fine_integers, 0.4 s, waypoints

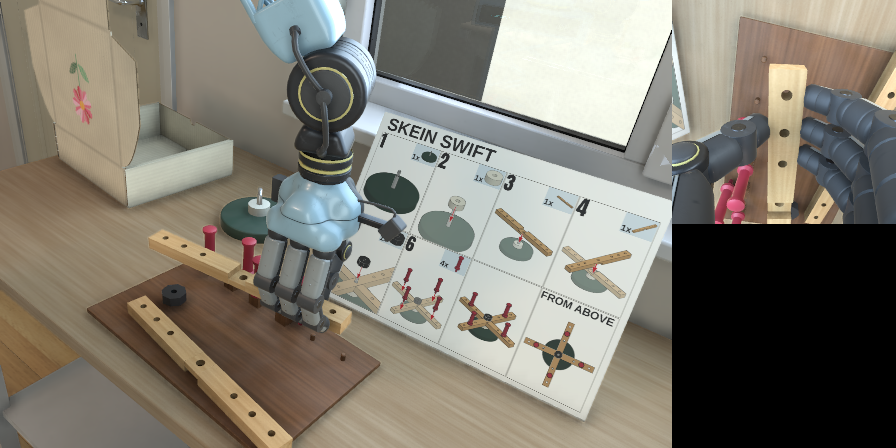R 628 -119 108, 0 0 -100, -89 -45 0, 22, tips 0 -23 175, 30 22 178, 0 22 178, -30 22 178. Camera 295 -597 560, 52 69 -50, 83 -54 11
62808,-11852,10764,26727,-16504,80,2152,0,-2275,17537,3034,2206,17763,0,2207,17824,-3034,2221,17814

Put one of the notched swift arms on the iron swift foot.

63658,-5755,14513,29881,-9783,11,691,0,618,16176,3034,703,17207,0,678,17260,-3034,611,17222
